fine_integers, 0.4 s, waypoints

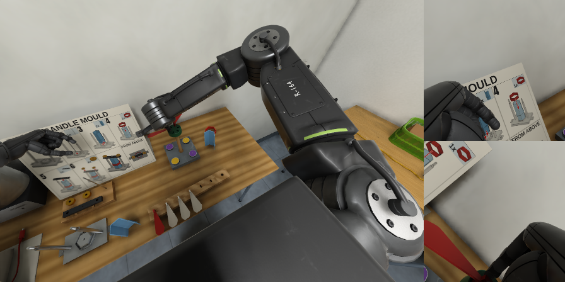R 548 -55 221, 8 -16 -98, 100 -3 9, 0, tips 13 30 105, 14 45 106, 6 37 55, -9 35 49, -18 35 44. L 536 243 293, -6 -57 -82, -98 21 -7, 16, tips 13 -19 105, 13 -60 106, 5 -36 62, -9 -33 56, -18 -33 50. Base. Head -27 54. Camera 119 -32 655, 52 -28 -81, -46 -89 0
54829,-5498,22103,21356,20658,-777,0,1259,2982,10461,1369,4516,10597,558,3712,5540,-860,3530,4851,-1844,3480,4412,53599,24328,29296,16421,-20798,5981,1628,1305,-1931,10467,1279,-6008,10562,517,-3629,6236,-857,-3343,5580,-1837,-3252,5045,0,0,0,-4796,9346

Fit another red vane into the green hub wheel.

54854,-5509,22099,21348,20668,-782,766,1356,2549,10364,1267,5456,10544,554,3708,5579,-883,3459,4905,-1817,3482,4404,53618,24336,29284,16426,-20804,5970,1612,1372,-1883,10468,1237,-5899,10560,479,-3621,6205,-861,-3339,5573,-1816,-3247,5047,-1,15,2,-4793,9345
